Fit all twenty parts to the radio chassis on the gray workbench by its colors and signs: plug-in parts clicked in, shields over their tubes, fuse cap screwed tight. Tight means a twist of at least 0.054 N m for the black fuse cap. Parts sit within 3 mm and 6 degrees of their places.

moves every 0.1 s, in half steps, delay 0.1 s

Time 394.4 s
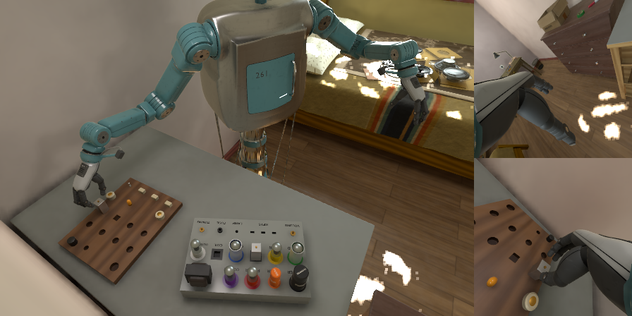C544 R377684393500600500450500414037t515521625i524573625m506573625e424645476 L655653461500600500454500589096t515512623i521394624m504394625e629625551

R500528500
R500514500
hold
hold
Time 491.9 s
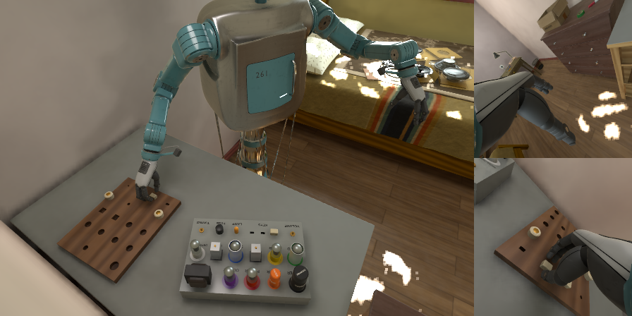C544 R418695406500600501452501412027t515526624i524568626m507568626e427637500 L655653461500600500454500589096t515512623i521394624m504394625e629625551

R500502500
hold
hold
Rt500504501i500494500m500494500
hold
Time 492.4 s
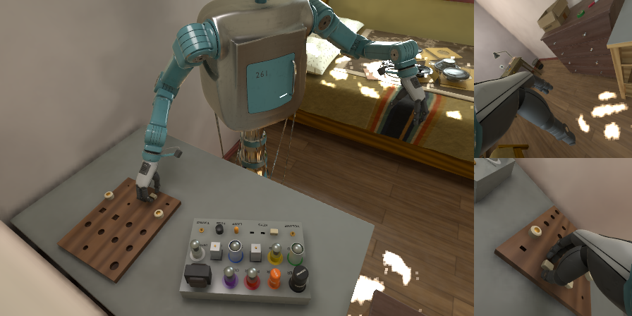C544 R418695406500600500452500412027t515526624i524568626m507568626e427638500 L655653461500600500454500589096t515512623i521394624m504394625e629625551

Rt500504500i500494500m500494500
Rt500506500i500494500m500494500
Rt500506500i500494500m500494500
Rt500505500
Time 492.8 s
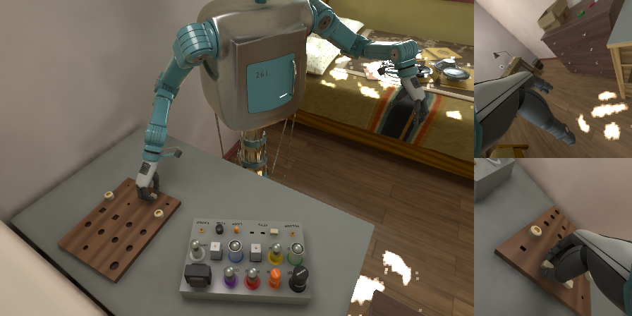C544 R418695406500600500452500412014t515531625i524560626m507560626e427638500 L655653461500600500454500589096t515512623i521394624m504394625e629625551

Rt501513495i498493497m499493496
Rt503526489i497488494m499488493
R500490500t503527488i497487494
R501468498m499488494
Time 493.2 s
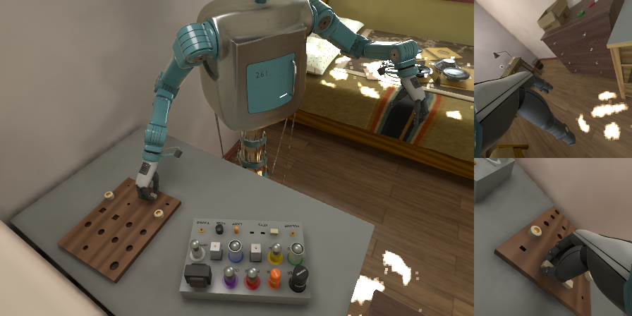C544 R418694406500600500452500412010t515533624i523559625m507559625e427638500 L655654461500600500454500589096t515512623i521394624m504394625e629625551

R511448483t504530486i498484493m498485492
R528440456500496500500t504532485i497483493m498484491
R549444432500492500500e473518424
R567456413500488500500t504531486m499484492
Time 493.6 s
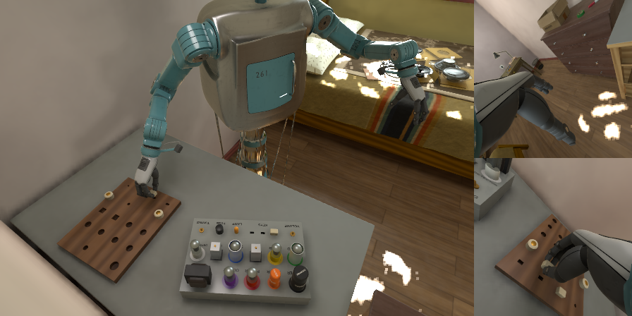C544 R422684400500600500454500411010t515534624i523559625m507558625e425638497 L655653462500600500454500589096t515512623i521394624m504394625e629625551

R580468405500486500500
R589476407500486500500t503530486i498484493m498485492
R596482414500486500500t503529487i498484494m497486493
R602484422500486500500
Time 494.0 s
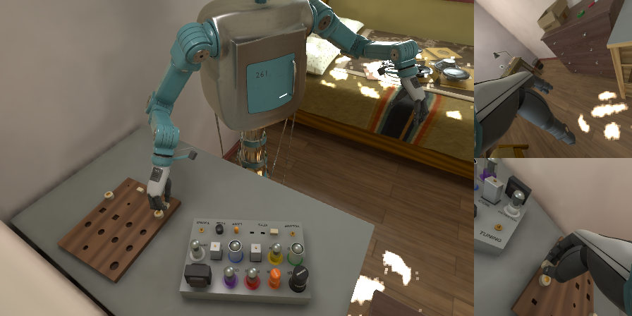C544 R440678381499600500462500407010t515534624i523559625m507558625e423645474 L655653461500600500454500589096t515512623i521394624m504394625e629625551

R607486429500484500500
R613486438500484500500t503528488i498484494
R619486450500486497500
R624486459500486497500
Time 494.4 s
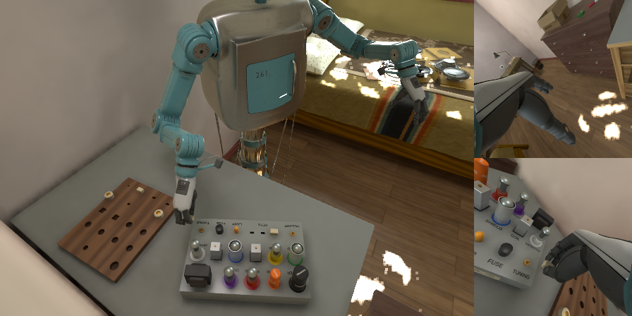C544 R463675367499600501473500404010t515534624i523559626m505558625e432649452 L655653461500600500454500589096t515512623i521394624m504394625e629625551

R625486467498484499500t503527489i498485494
R627488479500484500500m501487493e571502443
R628492490500486500500t503526489e574502453
R631498497498486499500
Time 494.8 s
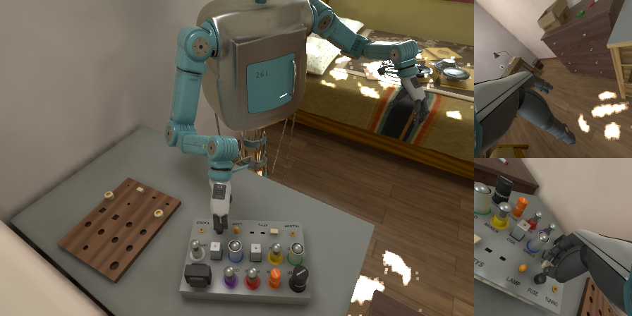C544 R489673361499600500483500401010t515534624i523559626m506559625e447651438 L655653461500600500454500589096t515512623i521394624m504394625e629625551

R620514504500488497500i498486494
R604530509500490497500
R572540507500492500500
R536538505
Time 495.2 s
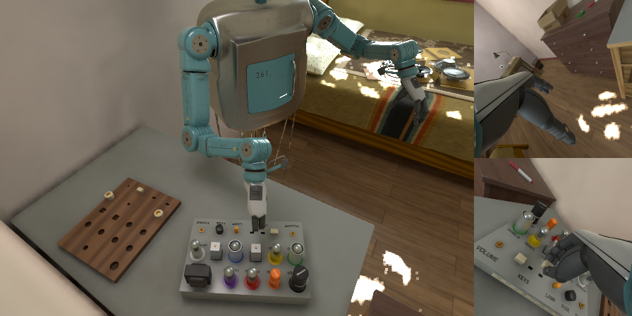C544 R513677362499600500491500400010t515534624i524558625m507559625e463652433 L655654461500600500454500589096t515512623i521394624m504394625e629625551

R509528502
R499516502
R500506500
R500502500
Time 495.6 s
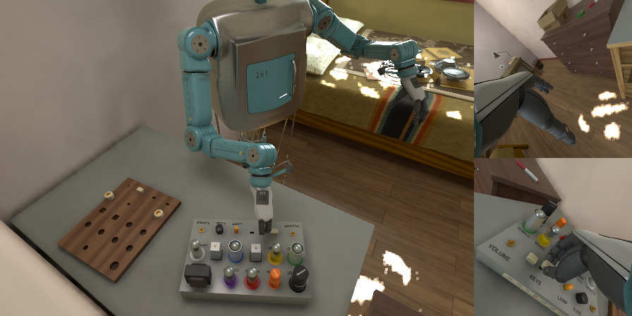C544 R516682362499600500492500400010t515534624i524558625m507559625e465652434 L655653461500600500454500589096t515512623i521394624m504394625e629625551

hold
hold
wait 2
R498506496
R498514493500502500500
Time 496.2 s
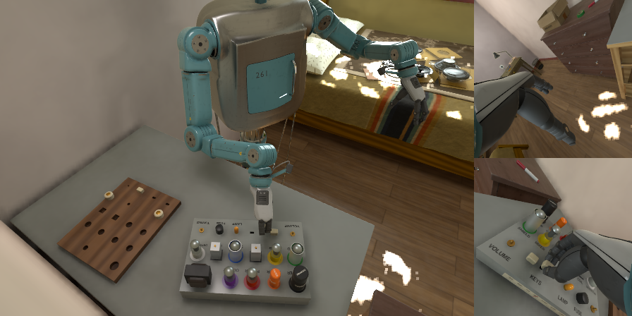C544 R516682362499600500492500400010t515534624i524558625m507559625e465652434 L655654461500600500454500589096t515512623i521394624m504394625e629625551

R498516496
R501512498
R500508500
hold
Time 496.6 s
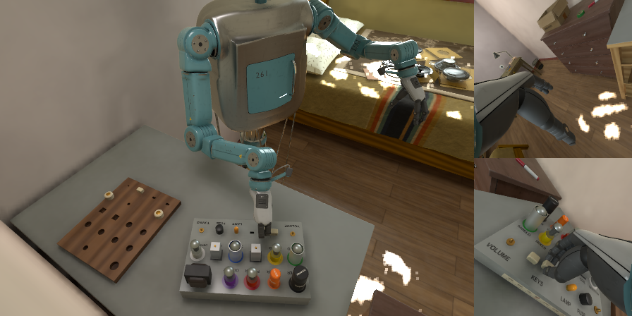C544 R515685361499600500491500400010t515534624i524558625m507559625e465653435 L655654461500600500454500589096t515512623i521394624m504394625e629625551

hold
hold
R500504500
R500510500
R500520503
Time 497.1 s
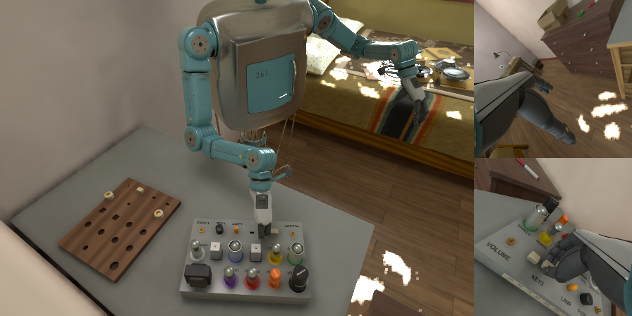C544 R515685361499600500491500400010t515534624i524558625m507559625e465653435 L655653461500600500454500589096t515512623i521394624m504394625e629625551

R499528504
R498532506
R497538508t504529487i497486494m498486493
R497538508t505532486i497484494m498485493
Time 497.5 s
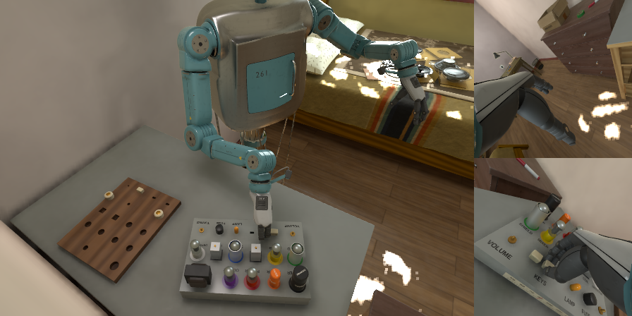C544 R516687361500600499492499400010t514533624i524558625m507558624e465653436 L655653462500600500454500589096t515512623i521394624m504394625e629625551

Rt505534484i497483493m499484492
Rt506535483
R495536506
hold
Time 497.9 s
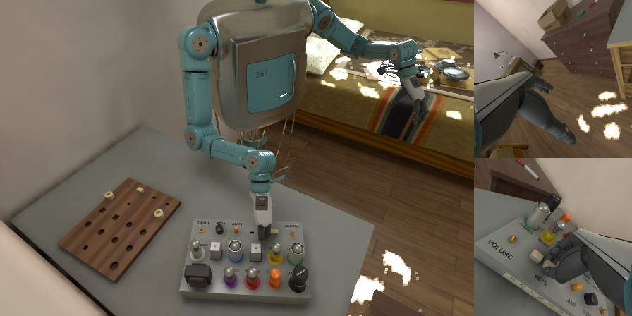C544 R516688361500600498492498400009t514534624i524558625m508558624e465653436 L655654462500600500454500589096t515512623i521394624m504394625e629625551

R498526506t502519494i498491497m498491497
R499510502t499500500i499500500m499500500
R500502500t500499500i500501500m500501500
R500500500t500499500i500501500m500501500
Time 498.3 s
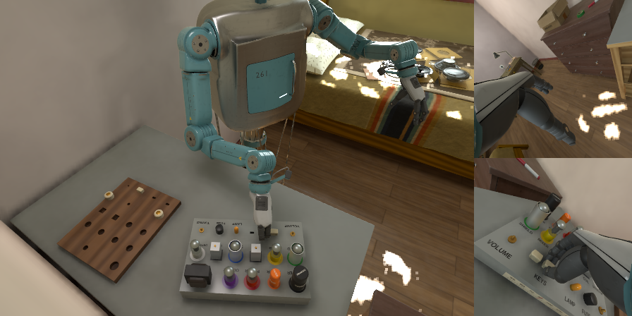C544 R515687361500600500492500400012t514532624i523559625m508559624e465653436 L655654461500600500454500589096t515512623i521394624m504394625e629625551

Rt500499500i500502500m500502500
R500498500t500498500i500502500m500502500
R500486500t500494500i500508500m500507500
R500462500i500507500m499506501
R487434497500502500500t501497500i500505500e492490481
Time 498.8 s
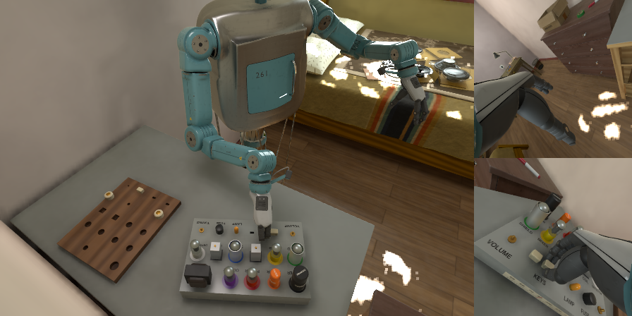C544 R515686361499600500492500400019t514529624i524563625m508563624e466653435 L655653461500600500454500589096t515512623i521394624m504394625e629625551

R466408495500504500500e482486471
R439398494500506500500
R414408494500506500500
R394428494500508500500
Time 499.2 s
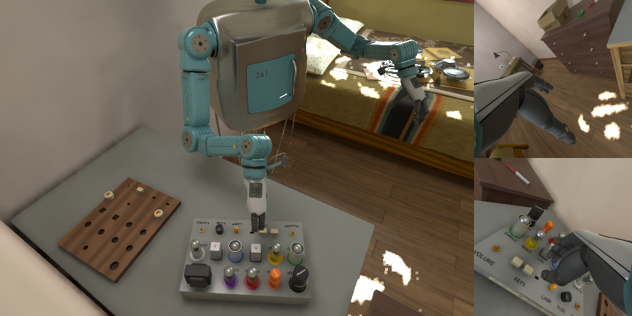C544 R509669360500600500489500401027t515526624i524568625m507567625e462651431 L655654461500600500454500589096t515512623i521394624m504394625e629625551

R380448499502510501500
R371464507502512501500
R369476513500512500500
R369486523500512500500
